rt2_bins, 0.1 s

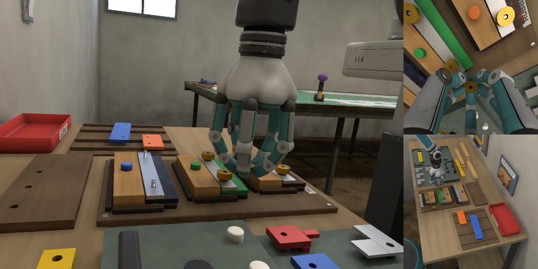R 504 167 61, 0 0 -100, -9 100 0, 19, tips 0 -18 146, 16 -6 146, 10 14 145, -10 14 145, -16 -6 146. Base. Camera 672 543 195, -24 -94 -23, -97 23 8

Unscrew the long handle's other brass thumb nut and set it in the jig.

0 116 130 127 128 128 93 248 128 128 128 128 128 128 128 128 128 128 128 128 128 128 128 128 128 128
